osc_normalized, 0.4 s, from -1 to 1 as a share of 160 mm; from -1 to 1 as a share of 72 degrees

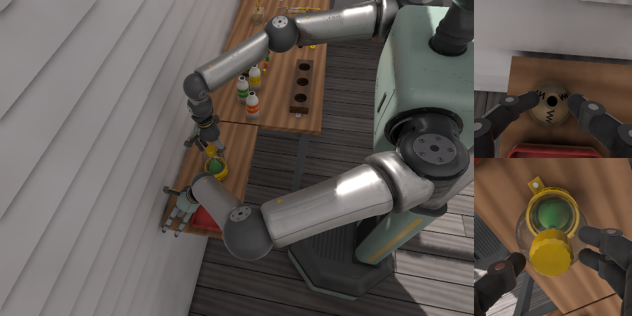R 618 37 163, 0 0 -100, 91 -41 -1, 49, tips 0 -35 145, 23 31 147, 0 32 146, -23 94 136. L 694 250 74, 58 3 -81, 6 -100 0, 25, tips 0 22 145, 23 -100 131, 0 -20 146, -23 -100 131. Base. Camera 301 589 1044, 20 -50 -84, -96 -26 -8

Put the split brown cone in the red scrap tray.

[0.022, 0.005, -0.004, 0.006, -0.005, 0.562, 0.25, 0.000, 0.009, 0.000, 0.000, 0.000, 0.000, 0.000, 0.000, 0.000, 0.000, 0.027, -0.022, 0.000, 0.000, 0.000, 0.000, 0.000, 0.000, 0.60, 0.000, 0.000, 0.000, 0.000, 0.000, 0.000, 0.000, 0.000, 0.000, 0.000, 0.000, 0.000, 0.000, 0.000, 0.000]
